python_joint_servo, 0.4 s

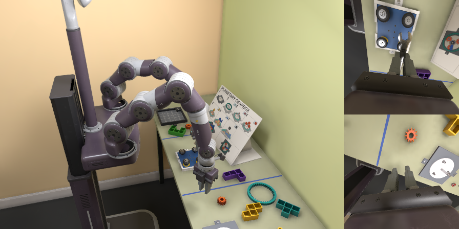R joints 25 46 -2 120 2 16 119, 384 -341 119, 0 1 -100, 56 -83 -1, 21. L joints -33 43 27 72 0 38 -56, 454 -63 119, 0 0 -100, 100 2 0, 13. Torso joints 772. Base. Camera 65 -1173 1040, 18 83 -52, 97 -23 -2
right.servo_j([0.441, 0.807, -0.033, 2.092, 0.034, 0.280, 2.072])
right.gripper.move(0.021)
left.servo_j([-0.568, 0.753, 0.465, 1.252, -0.001, 0.671, -0.984])
left.gripper.move(0.013)
torso.move(0.772)
base.move(0.000, 0.000, 0.000)

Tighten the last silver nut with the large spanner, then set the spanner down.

right.servo_j([0.442, 0.807, -0.033, 2.093, 0.034, 0.279, 2.072])
left.servo_j([-0.365, 0.621, 0.547, 1.410, -0.015, 0.569, -0.842])
left.gripper.move(0.000)
